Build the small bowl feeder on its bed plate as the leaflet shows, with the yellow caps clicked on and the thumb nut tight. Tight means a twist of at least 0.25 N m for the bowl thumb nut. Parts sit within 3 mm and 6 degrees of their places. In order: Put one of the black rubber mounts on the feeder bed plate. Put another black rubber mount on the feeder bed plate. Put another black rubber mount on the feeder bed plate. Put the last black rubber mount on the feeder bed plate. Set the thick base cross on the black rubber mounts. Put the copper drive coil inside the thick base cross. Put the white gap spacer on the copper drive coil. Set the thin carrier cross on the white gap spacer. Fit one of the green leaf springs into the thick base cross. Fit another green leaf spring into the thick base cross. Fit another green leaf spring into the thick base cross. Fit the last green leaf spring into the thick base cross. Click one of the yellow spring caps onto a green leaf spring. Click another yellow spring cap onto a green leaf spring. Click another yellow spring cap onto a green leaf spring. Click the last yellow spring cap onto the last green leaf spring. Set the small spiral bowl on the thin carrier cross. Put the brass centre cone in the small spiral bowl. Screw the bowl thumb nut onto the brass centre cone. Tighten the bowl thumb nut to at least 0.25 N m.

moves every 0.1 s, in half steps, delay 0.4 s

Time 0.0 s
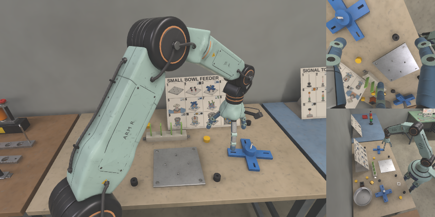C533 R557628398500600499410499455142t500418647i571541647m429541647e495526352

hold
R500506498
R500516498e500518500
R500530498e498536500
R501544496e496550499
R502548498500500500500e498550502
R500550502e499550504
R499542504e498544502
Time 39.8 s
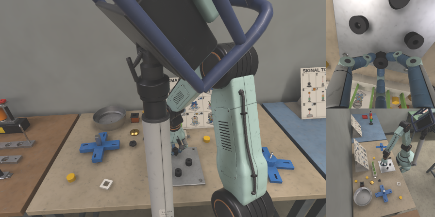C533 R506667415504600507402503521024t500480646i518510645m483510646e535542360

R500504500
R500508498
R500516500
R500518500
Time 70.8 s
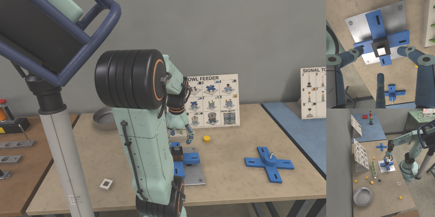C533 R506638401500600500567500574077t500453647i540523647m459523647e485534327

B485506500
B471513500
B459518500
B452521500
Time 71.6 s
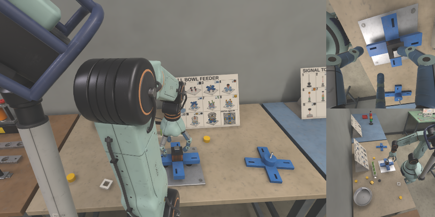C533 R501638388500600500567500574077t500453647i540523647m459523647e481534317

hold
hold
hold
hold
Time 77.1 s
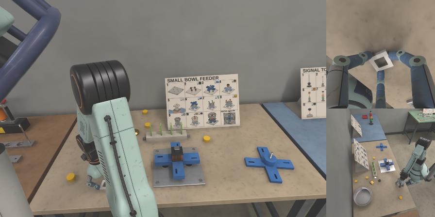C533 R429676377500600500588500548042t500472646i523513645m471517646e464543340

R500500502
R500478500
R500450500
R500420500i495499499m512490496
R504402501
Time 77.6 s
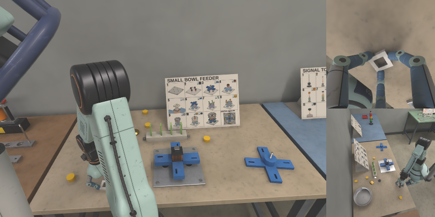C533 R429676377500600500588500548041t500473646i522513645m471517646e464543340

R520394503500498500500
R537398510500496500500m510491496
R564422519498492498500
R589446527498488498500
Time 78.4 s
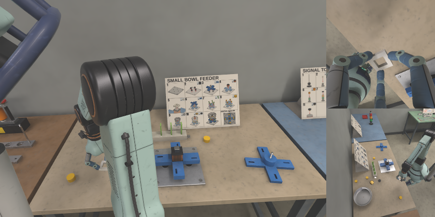C533 R437646380499600501586500551041t500473646i522513645m471517647e480535320

R610502535500488498500
R614502536501488496500
R612502535501486496500
R612502535499486496500
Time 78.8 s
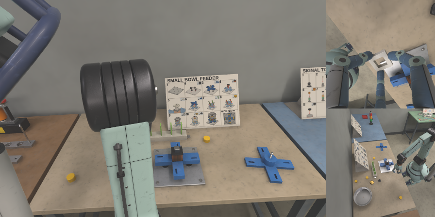C533 R459642386498600500581501559041t500473646i522513645m471517647e481535315

R608502535499488496500i498499499m510489495
R600504531500488498500
R575510523500490498500
R546516514
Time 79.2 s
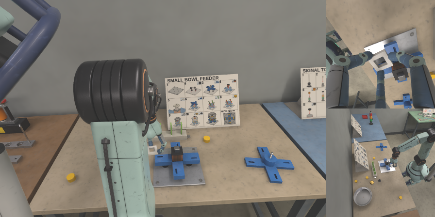C533 R483642394498600500575502567041t500473646i522514645m471517647e479535319

R521512506
R506504501500498498500
hold
R500500500500500498500
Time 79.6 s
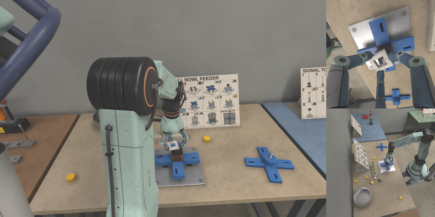C533 R503643400498600499569502573041t500473646i521514645m471517646e481537328

hold
hold
R502502502500508500500
R501502504500516500500
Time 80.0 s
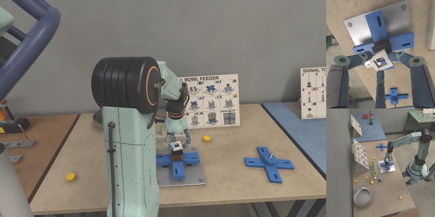C533 R505644400499600499568501574041t500472646i521514645m471516646e482538330

R501502508500522500500i499499500
R501502508500526500500
R501502506500524502500
R501502504500516502500
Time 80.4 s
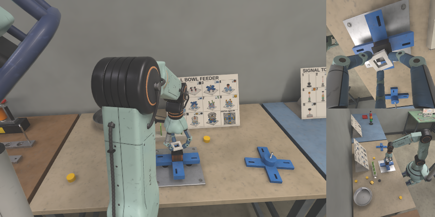C533 R505644401500600499570501572042t500472646i522514645m471516646e482538330

R502500502500508500500
hold
hold
hold
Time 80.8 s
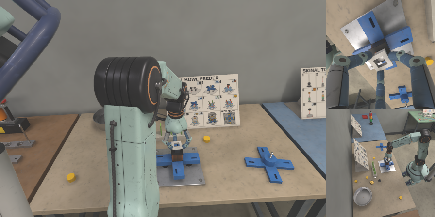C533 R506645402499600499581501559042t500472646i522514645m471516646e483538331

R500506500500502500500
R498510498
R498514498500502498500
R500516500
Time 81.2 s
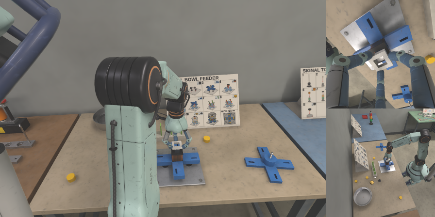C533 R506645403499600499583501556042t500472646i522514645m471516646e483538332

R500518500500500500500
R500518500
R500518500
R500516500
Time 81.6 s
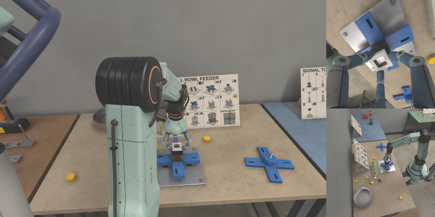C533 R506647402500600499584501555042t500472646i522514645m471516646e483539332

R500510500
hold
hold
R500502500t500504499i499499500m505495498
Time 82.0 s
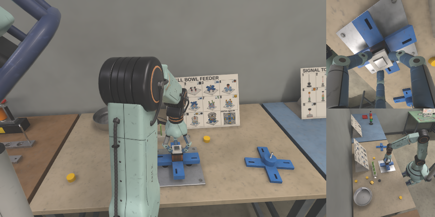C533 R506651402500600499584501555042t500472646i522514645m471516646e483539334

Rt500499500i499500500m501500500
Rt500498500i502501500m498501500
Rt500496500i504502500m496502500
Rt500489500i512507500m490505500
Rt500487500i512506501m488507501
Rt500492500m494504501
Rm501500500
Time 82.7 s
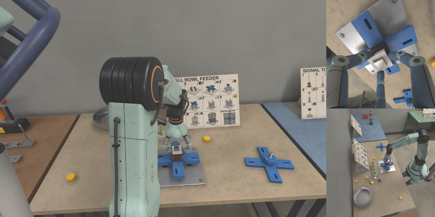C533 R506652402500600499584501555045t500470646i523514646m470517646e483540335

R500486500i502501500
R502464500
R525456498
R561466496
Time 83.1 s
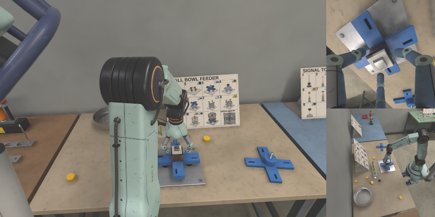C533 R506652402500600499584501555069t500458646i535520646m460523647e484540335

R590478497
R604492495
R609500494
R610502498500500498500
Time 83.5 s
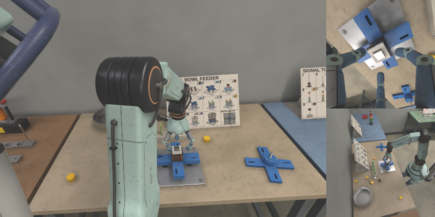C533 R509645402500600499584501555068t500458646i536521646m463521646e483539332

R609500502
R608500508
R607502514500500498500
R608502522
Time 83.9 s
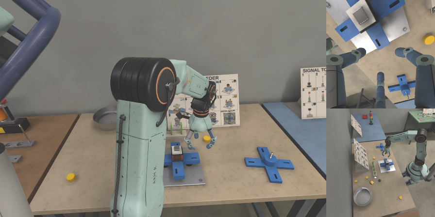C533 R532643401499600499584501555068t500458646i536521646m463521646e488540336

R607502528
R604502534
R603502538502500498500
R603500540
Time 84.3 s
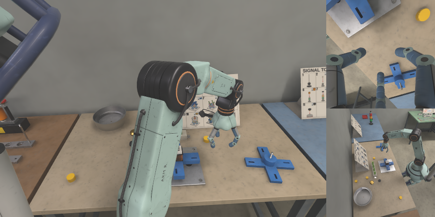C533 R555643403499600499584501555068t500458646i536521646m463521646e500546344

R595512538
R581532534
R557546524
R528548513
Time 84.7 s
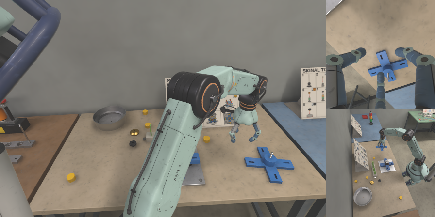C533 R578643410499600500584501555068t500458646i536521646m463521646e515556352

R507534505
R500516502
hold
R500500500
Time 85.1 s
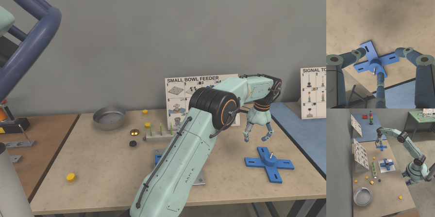C533 R594650416499600500584501554068t500458646i536521646m463521646e529571359

hold
R507498493
R519496481
R534494467
R546492455
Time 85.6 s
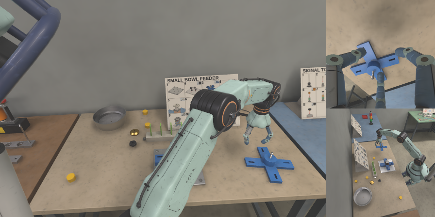C533 R594654417499600500584500554068t500458646i536521646m463521646e530573360

R555490449500500498500
R556488447
R544496457
R527510474
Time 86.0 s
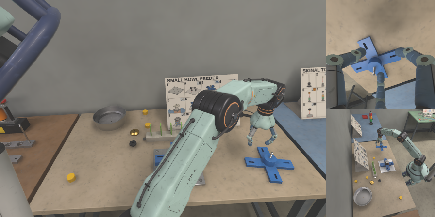C533 R598653413499600500584500555068t500458646i536521646m463521646e532573359

R512514488
R505508497
hold
hold
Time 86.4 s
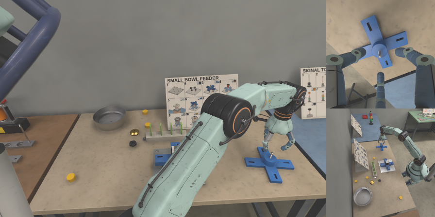C533 R609651402500600501584500555068t500458646i536521646m463521646e537574354

R498518502
R498536502498500500500
R500542502
R500544500
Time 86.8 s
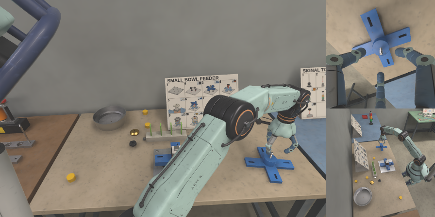C533 R611653401500600501584500554068t500458646i536521646m463521646e539575354

R500546500
R500544500
R500540500
R500532500
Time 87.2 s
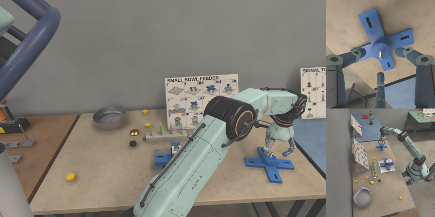C533 R610659401500600500584500555068t500458646i536521646m463521646e539577355

R502518500
hold
R500500500
hold
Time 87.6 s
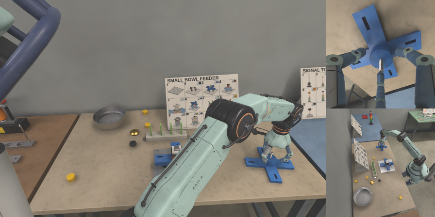C533 R610668401500600499584500555068t500458646i536521646m463521646e540579356

Rt500505500i496498500m504498500
hold
Ri496498500m504498500
Rt500504500i496498500m504498500
Rt500504500i496497500m504498500
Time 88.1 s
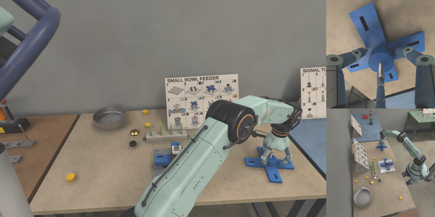C533 R610671401500600500584500555068t500458646i536521646m463521646e541580356

Rt500504500i496497500m504498500
Rt500504500i496498500m504498500
Rt500504500i496498500m503498500
Rt500501500i500501500m503498500
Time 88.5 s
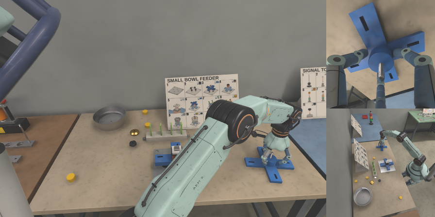C533 R610671401500600500584500555058t500463646i532519647m467519646e541580356

Ri499499500m499500500
Rt500507498i490494497m508495498
Rt500515495i481489492m517490493
Rt500519492i475486488m523487489
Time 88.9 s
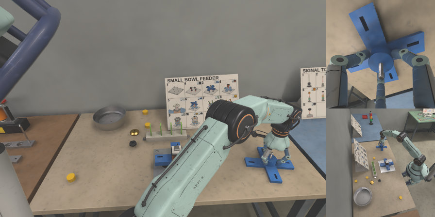C533 R610671401500600500584500555048t500468646i528516647m472516646e541580356

Rt500519493m522487490
Rt500518493i477487489
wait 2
R500474500
R500446500
R500414500
R494390499
R480382499
R462392500500498502500
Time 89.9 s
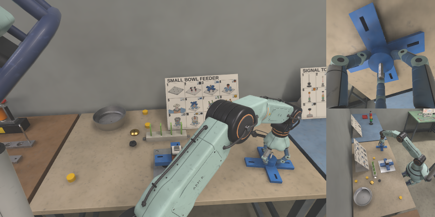C533 R610670401500600499584500555045t500470646i527516646m474516646e541580356

R435416501
R411440501500496500500
R392464500498494500500
R386484501
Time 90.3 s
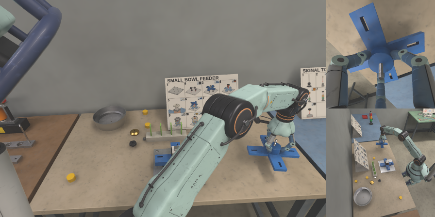C533 R609649401500600500584500554045t500470646i527516646m473516646e537573353

R386496501500496502500
R387496499500494502500
R389494499
R388494501500496502500
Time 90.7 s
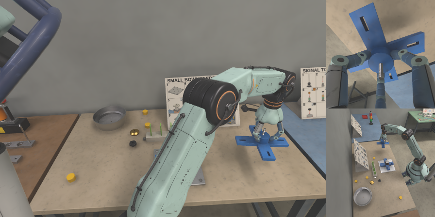C533 R591636401501600500582500557045t500470646i527516646m473516646e522558350

R388494501500494502500i478486490
R387494499498494502500
R387494499498496502500
R388496501500496502500
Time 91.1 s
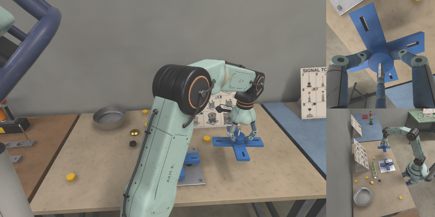C533 R566636401501600499580500560045t500470646i527516646m473516646e505548345

R386496501500494502500
R387494499500494502500
R392494500500496502500
R400496501500496502500
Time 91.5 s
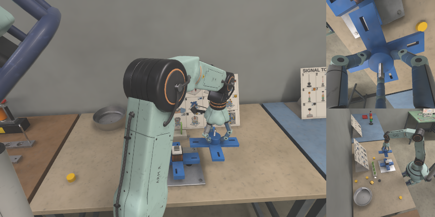C533 R542636402501600498578500563045t500470646i527516646m474516646e492542338

R427504502
R453508500500498502500
R480506501
hold
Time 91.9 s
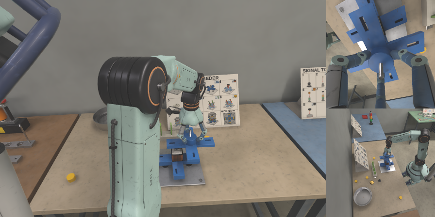C533 R518636402501600498576500566045t500470646i527515646m474516646e484538330

hold
hold
R500502498502500500500
R500508498502500498500
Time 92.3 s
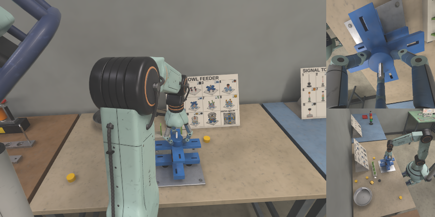C533 R506638402501600498574501567045t500470646i527515646m474516646e482537328

R500510500
R500510500
R500510500
R500510500
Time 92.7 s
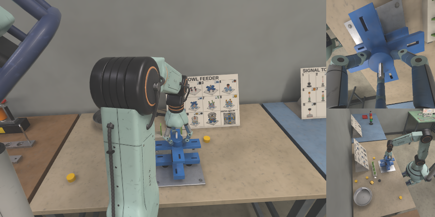C533 R506639402500600498574501567045t500470646i527515646m474516646e482537328

hold
hold
hold
R500500500t500509498i488493496m511493496
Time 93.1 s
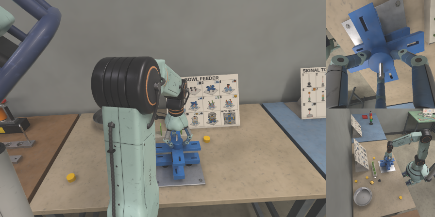C533 R506642402501600499574500567045t500470646i527515646m474516646e482538330

Rt500499500i499500500m501500500
Rt500498500i502501500m498501500
Rt500496500i503502500m497502500
Rt500491500i508505500m492505500
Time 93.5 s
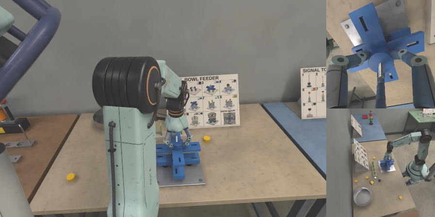C533 R506643402501600499574500567045t500470646i527515646m474516646e482538330

Rt500491500i508505500m492504500
Rt500495500i505503500
Rt500498500
R498488498
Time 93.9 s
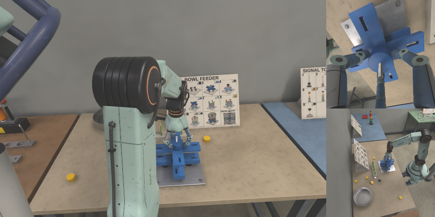C533 R506643402501600499574500567052t500465646i530517647m471517646e482538330

R498466498
R499444504500502500500
R502428514500506500500
R507448540500516500500
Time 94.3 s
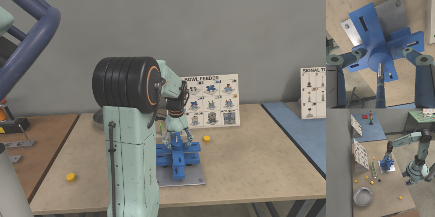C533 R506643402501600499574500567067t500458646i536521647m464521646e482538330

R514492575500530500500
R517526600500540502500
R518536607502542502500
R519536605502542500500
